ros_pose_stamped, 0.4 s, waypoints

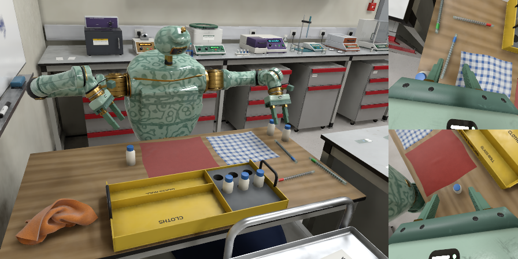R 396 -260 986, 19 54 -82, 94 -35 -1, 71. L 442 458 933, 57 1 -82, 1 -100 0, 46. Base. Camera 1433 -330 1462, -84 31 -44, 32 95 5
right_pose: {position: {x: 0.3962, y: -0.2602, z: 0.9857}, orientation: {x: -0.784, y: -0.544, z: -0.245, w: 0.174}}
right_gripper: {position: 0.0711}
left_pose: {position: {x: 0.4418, y: 0.4578, z: 0.9329}, orientation: {x: -0.954, y: -0.006, z: -0.300, w: 0.001}}
left_gripper: {position: 0.0463}
base: {forward: 0.0000, left: 0.0000, turn_left: 0.000}

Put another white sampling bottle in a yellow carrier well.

right_pose: {position: {x: 0.3962, y: -0.2604, z: 0.9853}, orientation: {x: -0.784, y: -0.544, z: -0.245, w: 0.174}}
left_pose: {position: {x: 0.3856, y: 0.5394, z: 0.9244}, orientation: {x: -0.954, y: -0.007, z: -0.299, w: 0.001}}
base: {forward: -0.0001, left: 0.0000, turn_left: 0.000}
